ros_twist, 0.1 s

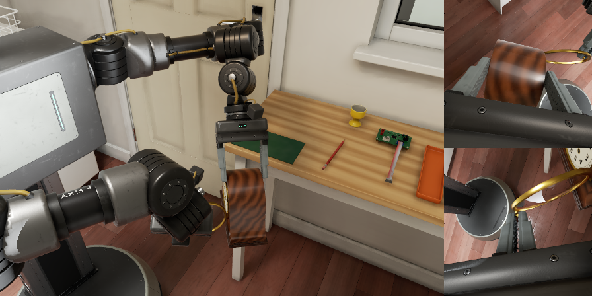R 447 124 885, -41 35 -84, 76 65 -10, 4. L 486 284 946, 43 -42 -80, -69 -72 1, 80. Camera 831 -210 1496, -50 60 -62, 77 64 0

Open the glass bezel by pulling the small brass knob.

right_twist: {linear: {x: 0.019, y: -0.011, z: 0.003}, angular: {x: 0.02, y: -0.05, z: 0.20}}
right_gripper: {position: 0.000}
left_twist: {linear: {x: 0.000, y: 0.000, z: 0.000}, angular: {x: 0.00, y: 0.00, z: 0.00}}
left_gripper: {position: 0.070}
